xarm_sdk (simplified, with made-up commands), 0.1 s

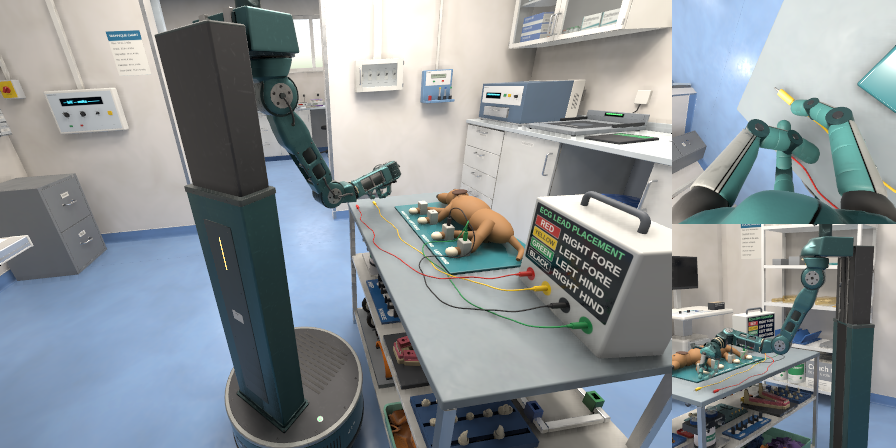R 584 -35 60, 39 40 -83, -59 -59 -56, 28, tips 0 29 106, 16 9 152, -16 9 152. Base. Camera -553 -673 518, 72 55 -42, 59 -81 -5
arm.set_servo_cartesian([583.8, -35.2, 59.6, -146.1, 0.2, -45.1])
arm.set_gripper_position(158)
arm.move_thumb(0.0, 29.4, 106.3)
arm.move_index(16.0, 9.2, 152.4)
arm.move_middle(-15.9, 9.2, 152.1)
base.move(0.0, 0.0, 0.0)

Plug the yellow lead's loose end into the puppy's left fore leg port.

arm.set_servo_cartesian([596.0, -22.7, 37.6, -146.1, 0.2, -44.6])
arm.move_index(15.8, 9.3, 152.4)
arm.move_middle(-16.3, 9.2, 152.2)
